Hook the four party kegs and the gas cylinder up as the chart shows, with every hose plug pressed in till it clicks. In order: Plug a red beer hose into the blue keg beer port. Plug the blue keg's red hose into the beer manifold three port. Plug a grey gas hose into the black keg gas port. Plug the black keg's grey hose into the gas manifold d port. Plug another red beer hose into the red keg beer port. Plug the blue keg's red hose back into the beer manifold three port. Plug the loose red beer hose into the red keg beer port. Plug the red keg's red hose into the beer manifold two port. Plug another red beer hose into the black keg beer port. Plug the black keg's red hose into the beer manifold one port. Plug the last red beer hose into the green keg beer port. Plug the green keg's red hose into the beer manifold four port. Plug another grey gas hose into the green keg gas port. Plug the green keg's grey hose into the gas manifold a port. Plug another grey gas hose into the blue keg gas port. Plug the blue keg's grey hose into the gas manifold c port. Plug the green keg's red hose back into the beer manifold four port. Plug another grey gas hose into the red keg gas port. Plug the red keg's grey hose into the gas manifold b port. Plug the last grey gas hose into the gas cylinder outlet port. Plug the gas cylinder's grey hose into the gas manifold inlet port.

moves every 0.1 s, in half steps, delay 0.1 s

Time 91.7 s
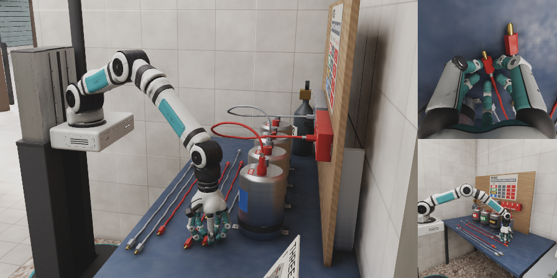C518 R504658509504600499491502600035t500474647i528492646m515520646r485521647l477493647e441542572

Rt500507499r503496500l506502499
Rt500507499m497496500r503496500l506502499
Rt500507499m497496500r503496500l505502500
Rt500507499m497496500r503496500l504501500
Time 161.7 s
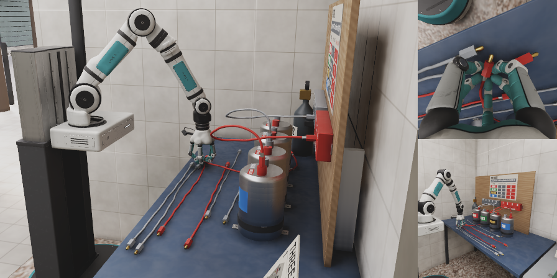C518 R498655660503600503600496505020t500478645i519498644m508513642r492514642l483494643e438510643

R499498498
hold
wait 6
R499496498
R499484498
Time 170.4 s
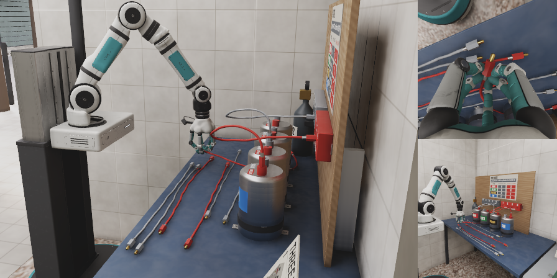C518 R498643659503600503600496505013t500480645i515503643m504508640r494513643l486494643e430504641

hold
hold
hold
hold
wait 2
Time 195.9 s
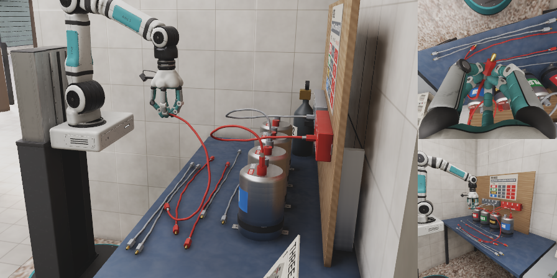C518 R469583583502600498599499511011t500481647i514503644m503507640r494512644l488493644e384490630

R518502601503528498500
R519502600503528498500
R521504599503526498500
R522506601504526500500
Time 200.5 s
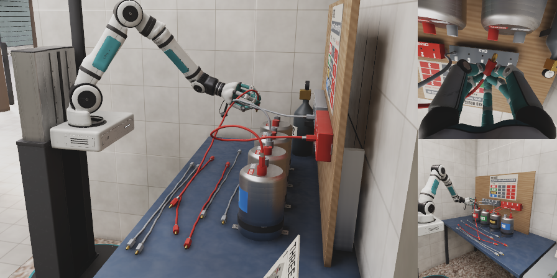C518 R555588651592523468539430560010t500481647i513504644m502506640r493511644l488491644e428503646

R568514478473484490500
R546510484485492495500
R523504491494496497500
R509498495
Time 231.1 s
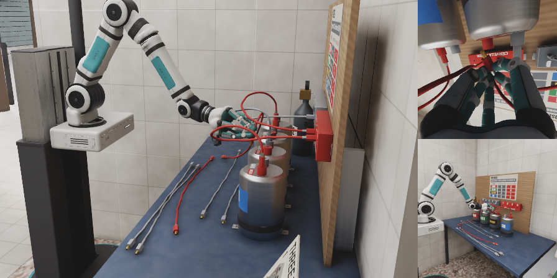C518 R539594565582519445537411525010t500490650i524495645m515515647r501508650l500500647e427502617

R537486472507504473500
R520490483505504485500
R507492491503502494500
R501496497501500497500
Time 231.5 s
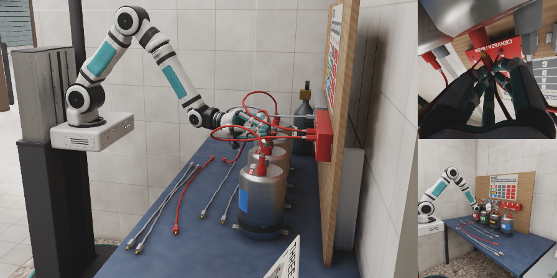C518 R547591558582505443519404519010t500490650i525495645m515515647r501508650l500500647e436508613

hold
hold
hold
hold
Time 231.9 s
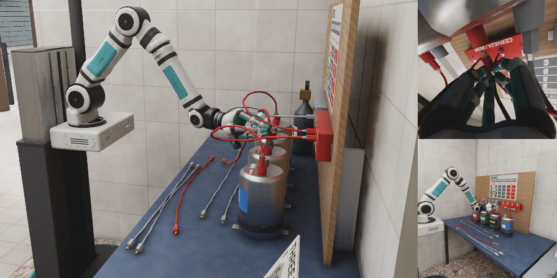C518 R548591558582504443518403518010t500490650i525495646m515515647r501508650l500500647e436509613

R496498498
hold
R496498498
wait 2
R497500499511500503500
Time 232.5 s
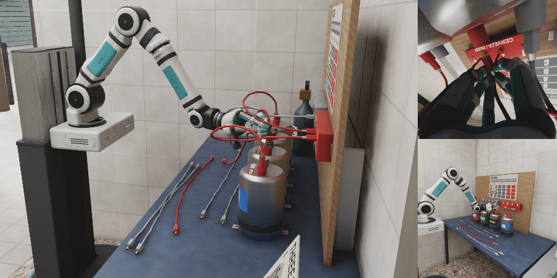C518 R548591558582504443518403519010t500490650i525495646m515515647r501508650l500500647e436508613

R496502500521500504500
R496502500521500504500
R496502500518500503500
R496506498511500503500
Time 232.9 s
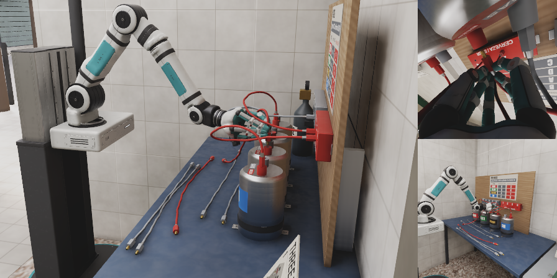C518 R547592558582512444520402508010t500490650i525495646m515516647r501508650l500500647e433506613

R498508497
R499510498
R498510501
R497508499
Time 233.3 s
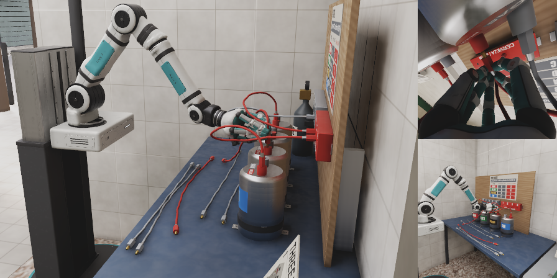C518 R547594558581516444521402503010t500490650i525495646m515516647r501508650l500500647e433507613

R497508499
hold
R497506499
hold
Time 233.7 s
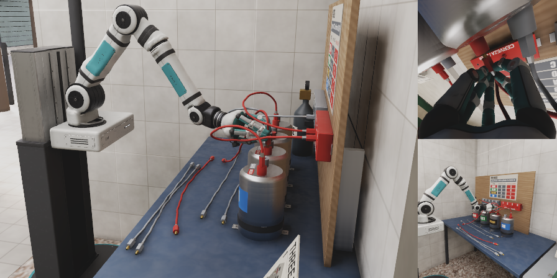C518 R547595558582515444520402503010t500491650i525496646m515516647r501509650l500500647e434507613

hold
hold
hold
hold
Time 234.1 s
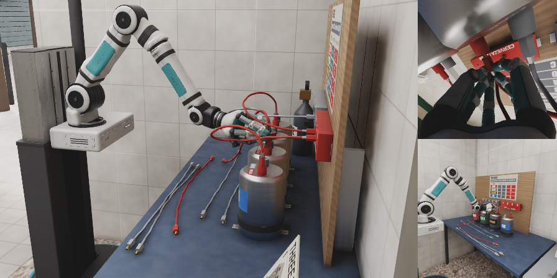C518 R547595558582515444520402503010t500491650i525496645m515516647r501509650l500500647e434507613

R496514500
R494524501
R496530500
R496534500m477471474l534510471
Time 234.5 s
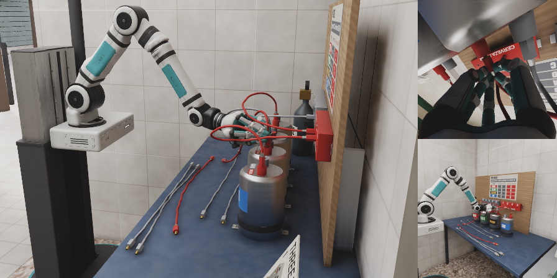C518 R547596558582514444520402504011t500491649i525497645m515517648r500509650l500501647e435508613

R496538500r521461467l534509471
R496534500
R496532500503500505500l534507472
hold
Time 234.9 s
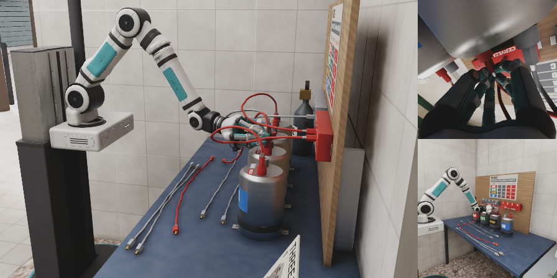C518 R547598558582513444518402504012t500494648i525499645m515520648r500512651l501504646e438510612

R496518500m476468473
R496506500
R496500500
R496496500
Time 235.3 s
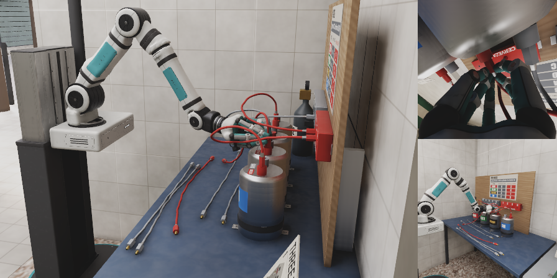C518 R547598558582514444519402503012t500494648i525499645m515519648r501512651l501504646e437509612

Rm476469474
R496498500
hold
hold
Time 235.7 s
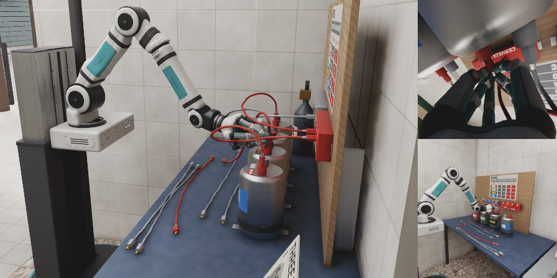C518 R547598558581515444521402503012t500493649i525498646m515518648r500511651l502503646e436508613

hold
hold
Rt500525482i472505483m478473478r520465472l528506478
Rt500507492i484502491m487485488r506482487l508500492
Rt500485499i499497499m499501497r491506495l481491500
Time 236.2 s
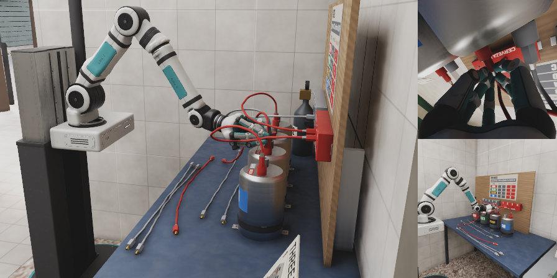C518 R547598558581515444521402503012t500493649i525497646m515518648r500511651l502503646e436508613

R496500500t500482499i505495501m503507499r484516496l471489502
Rt500482500i505494501m503509500r480520497
Rt500485499i506493502m501508500r486513499l479493502
Ri502497501m500506500r494504500
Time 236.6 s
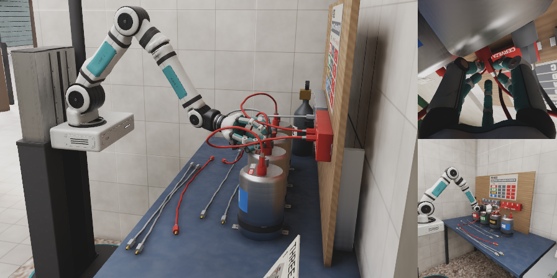C518 R547598558581516444521402503039t500476646i528492646m519523647r484524647l477493648e436508613

Rt500491500
Rt500493501
Rt500500501m498502500
hold
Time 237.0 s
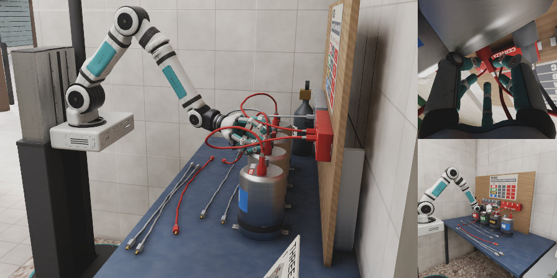C518 R547598558581516444521402503049t500467646i529490647m519526646r482525647l472491647e436508613

Rt500502501m498501500
Rm498500500
Rt500502500
R488494507m498499500
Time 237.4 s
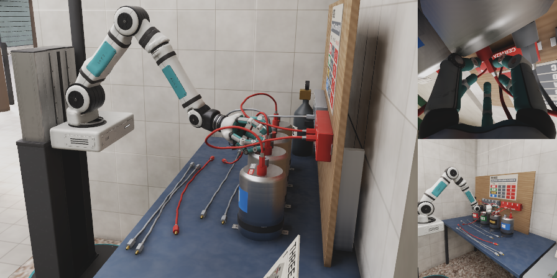C518 R547598558581516444521402503048t500468647i529490647m519527647r482525647l472491647e436508613

R470488520
R453484530m498499500
R442488536m500499500
R435494543504500507500
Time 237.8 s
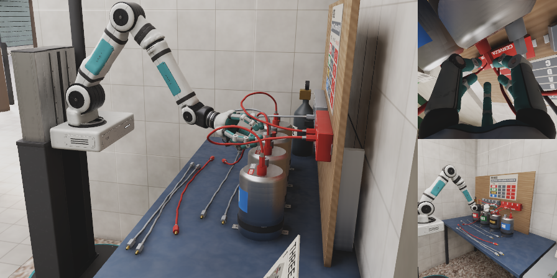C518 R540596563581516444521402503046t500470647i529490647m517526647r482525647l471491647e431505615

R430496546512500516500m501499500
R424494549521500527500
R421494551528500539500
R429494549528500539500
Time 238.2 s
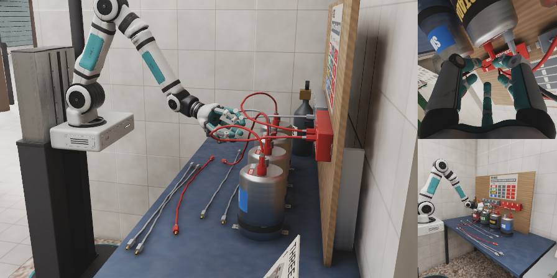C518 R524596574577534447536407492046t500470647i529490647m518525647r482525647l471490647e416496621

R444492542524500532500
R460494530519498524500
R471494522516498519500
R475494512512500516500
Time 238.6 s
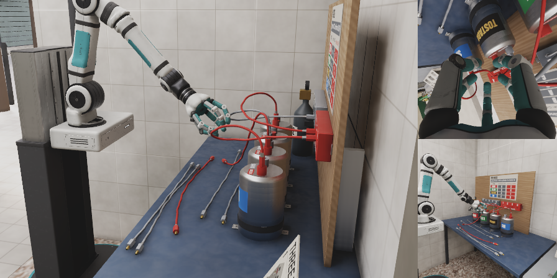C518 R512595582568558455555419479046t500470647i529490647m518525647r482525647l471490647e397491627

R478494510508502514500
R478494510507502512500
R478496510508500514500
R477496509508500514500
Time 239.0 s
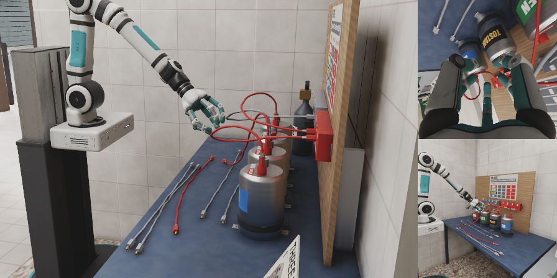C518 R507594585561567458563427474046t500470647i529490647m518525647r482525647l471490647e391490628

R476498510508500514500
R482506529510498513500
R494520557511492510500
R504530574513488502500
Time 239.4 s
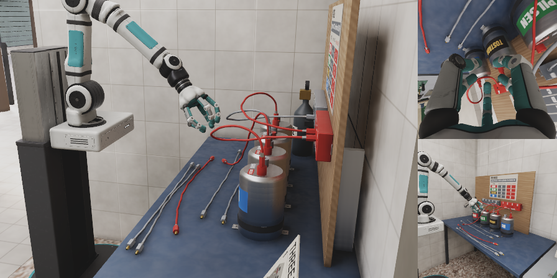C518 R503595591555576464570435470046t500470647i529490647m518525647r482525647l471490647e387490629

R510532573519492489500
R510528564523498484500
R508522549524500486500
R505518536525500488500
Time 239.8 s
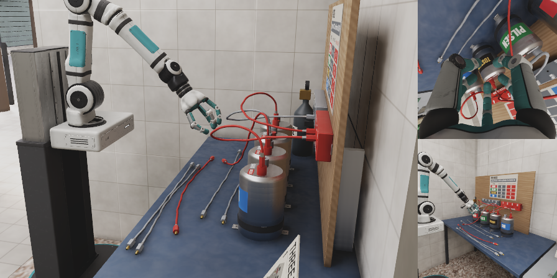C518 R506602606561576477567435464046t500470647i529490647m518525647r482525647l471490647e388490629

R505516532524500490500
R505518541532502491500
R508522549540504493500
R507520544537502497500
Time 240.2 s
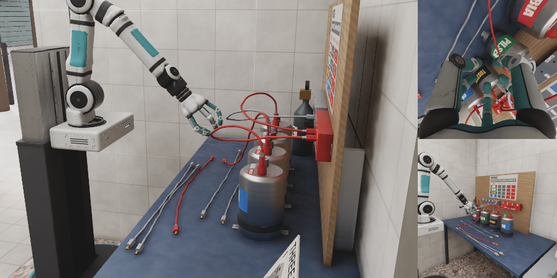C518 R507605616566574492561440449046t500470647i529490647m518525647r482525647l471490647e391490629

R506516534531502501500
R503514528528502504500
R505514532530502508500
R508520542538502513500
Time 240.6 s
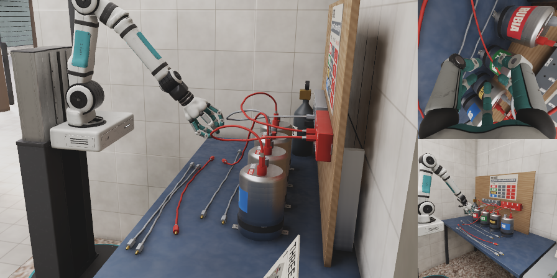C518 R509609624565575509561455435046t500470647i529490647m518525647r482525647l471490647e395491628

R509522551543502519500
R508524553542504524500
R507524552539504531500
R509526551536504537500
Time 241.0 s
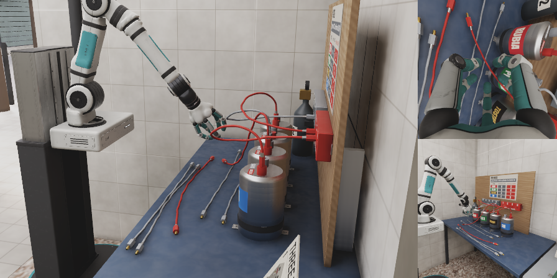C518 R511615636554579531564486424046t500470647i529490647m518525647r482525647l471490647e405492627

R512526548529504541500
R512526548523502542500
R515526549515502545500
R517528548507504547500
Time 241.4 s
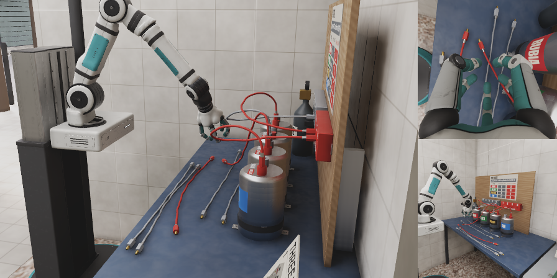C518 R513621648528584546560522423046t500470647i529490647m518525647r482525647l471490647e420497626

R521530543501506548500
R527534538492506546500
R532540527485508541500
R537544511483510533500
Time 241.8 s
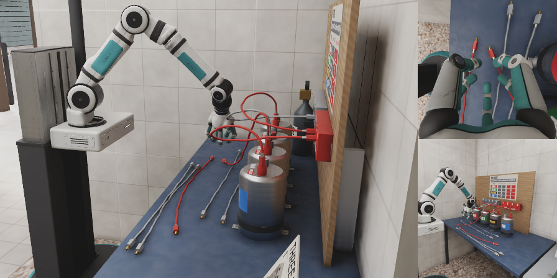C518 R518629657498591542546538420046t500470647i529490647m518525647r482525647l471490647e437507629

R534538499484510524500
R522524494490508511500
R510510497495504503500
R501502497
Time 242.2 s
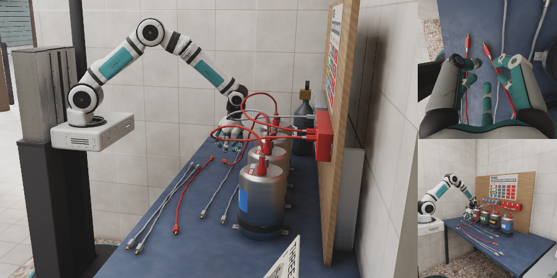C518 R524637657486593534535536413046t500470647i529490647m518525647r482525647l471490647e449518632

hold
R499498498502500499500
hold
hold
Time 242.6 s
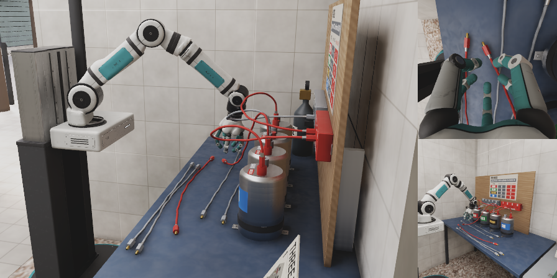C518 R524637657486593533535536413046t500470647i529490647m518525647r482525647l471490647e450519632

R507510480497502499500
R513524460496504498500
R513542462495504496500
R507554477494504497500
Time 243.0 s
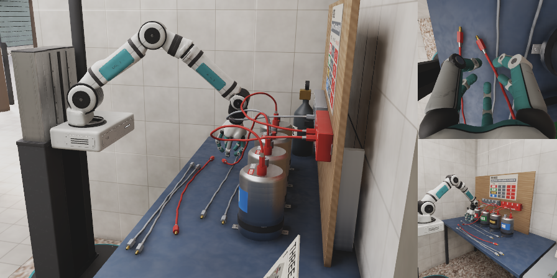C518 R526641652488594532533534412046t500470647i529490647m518525647r482525647l471490647e451521631

R501552490
R498542497t500503500i498501500m499498500r501499500l502501500
R497528499t500506500i494502500m497496500r503496500l506502500
R499518498t500509500i491503500m495493500r505493500l509503500
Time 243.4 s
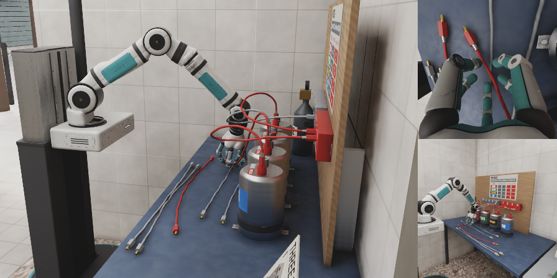C518 R527652650489595530532532411044t500471647i529490647m518524647r482525647l472491647e456526630

Rt500510500i489504500m494491500r507491500l511504500
Rt500506500i494502500m495494500r507491500l506502500
Rt500505499i494502499m496495499r503495499l506502499
R497498499t500502499i497501499m498498499r501498499
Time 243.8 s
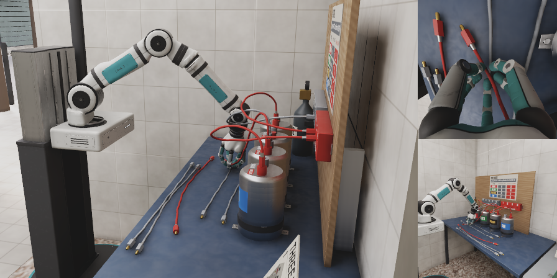C518 R527654650489595530532532411023t500481647i519494647m512516647r489516647l482494647e457527630

Rt500504498i494502497m497496497r502497497l506502497
Rt500501500i499501500m499499500r501499500l501500500
Rt500501500i498501499m499499500r501499500l502501499
Rt500501499i497501499m499498499r502498499l503501499
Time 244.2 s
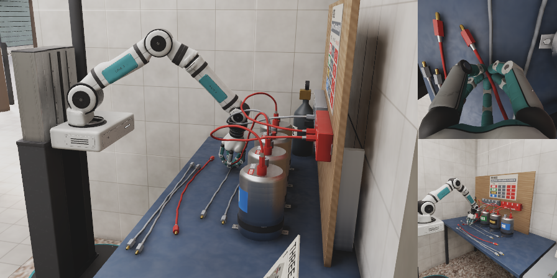C518 R527654650489595530532532411017t500484646i515495646m510514646r490513646l486495646e457527630

Rt500502498m498497498
R497494499500502500500t500502499
R497476502503502501500
R495454507508502502500
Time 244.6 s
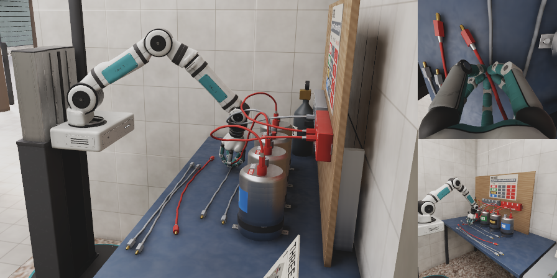C518 R527653650489595530532532411014t500485645i512496645m509513645r491512645l488496645e457527630

R492430514515504505500
R489414525520504507500
R484418544522504506500r501499500
R478436566520506507500t500498502i503499502m501502502r498502502l496499502
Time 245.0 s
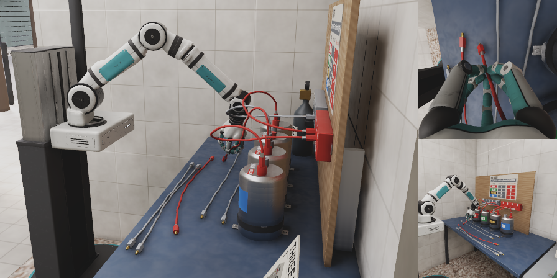C518 R525638655487590541528543414013t500486645i512496645m509512645r492512645l489496645e452521629

R473462585520506507500t500499501i501500501m500501501r499501501l499500501
R470484592522504506500t500498501i503499502m501501502r499502502l496499502
R473496585520504507500m500500501
R476498574517504506500
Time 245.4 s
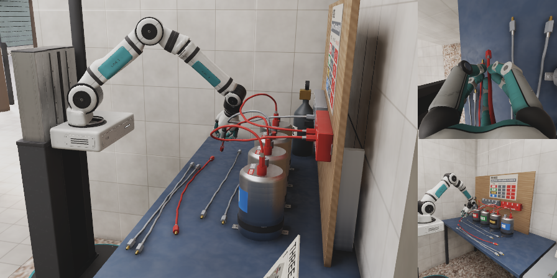C518 R520631674485582555522557421017t500484646i514495646m510514647r490513646l486496646e448517633

R480498561
R482498552
R483498550
R484498549m499499499
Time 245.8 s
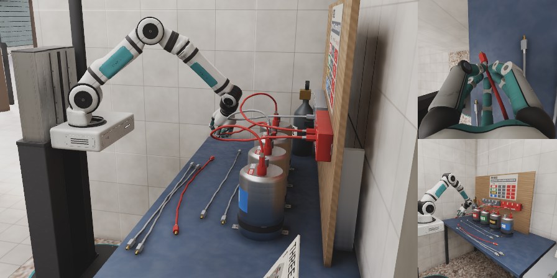C518 R516631688484579559520561424018t500483646i515495647m510514647r490514647l485495647e448517638

R490496534r500499499
R492496518
R495498507r501499499
hold
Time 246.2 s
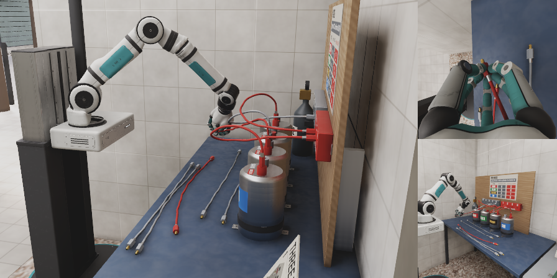C518 R514630695484579559520562424018t500483647i515495647m510514647r490514647l485495647e446516642

Rt500501500r501499500
hold
Rr501498500
hold
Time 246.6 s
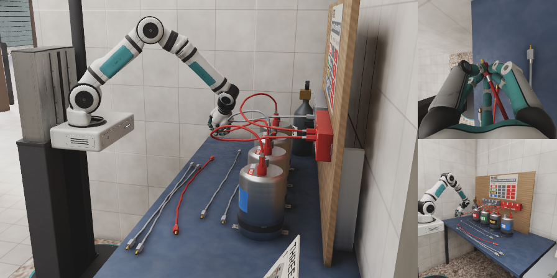C518 R514631695484579559520562424018t500483647i515495647m510514647r490514647l485495647e446517642

Rr501498499
hold
Rm499499500
hold
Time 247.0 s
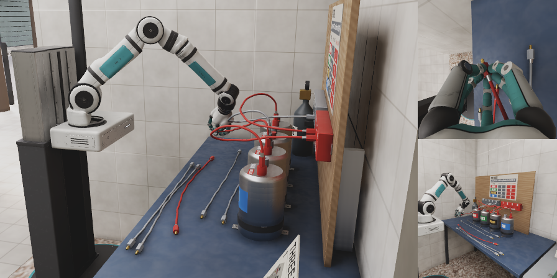C518 R514631695484579560520562424017t500483647i515495647m510514647r490513647l485495647e446517642

hold
Rr501498499
Ri499500500m499498499l501500500
Ri495501500m499499500r501499500l505501500
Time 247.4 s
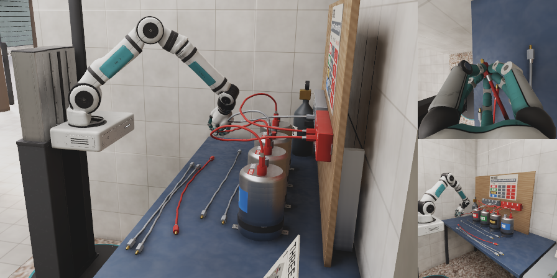C518 R514631695484579560520562424017t500483647i515495647m510513647r490513647l485495647e446517642

Ri495502500
Ri497501500l501500500
Rt500505498i494502496m495494496r505494496l506502496
Rt500509495i487504491m491488492r509488492l513504491
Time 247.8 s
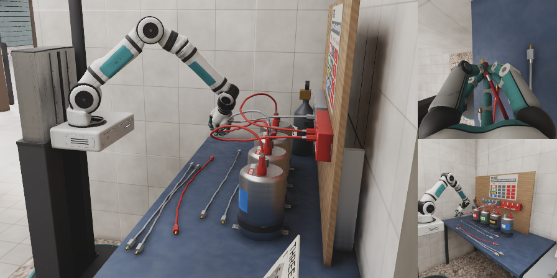C518 R514631695484579560520562424017t500484647i513496648m510514648r490514648l486495648e446517642

Rt500513493i482506487m488484488r512483488l519506488
Rr511484488l518506488
Rt500510494r511485489l517506489
hold
